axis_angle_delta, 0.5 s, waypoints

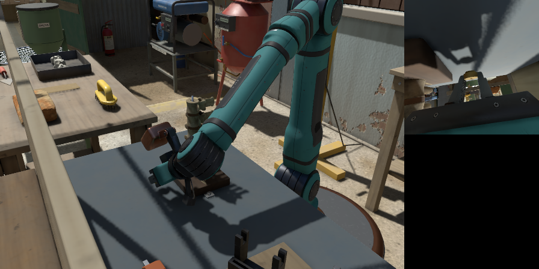R 581 47 39, 24 -74 -63, 95 31 0, 27. Camera 794 828 579, -36 -81 -46, -91 40 0

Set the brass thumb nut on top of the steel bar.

position: -2.1 8.4 19.4; rotation: 0.01 -0.01 1.00 33.4; gripper: 1.8
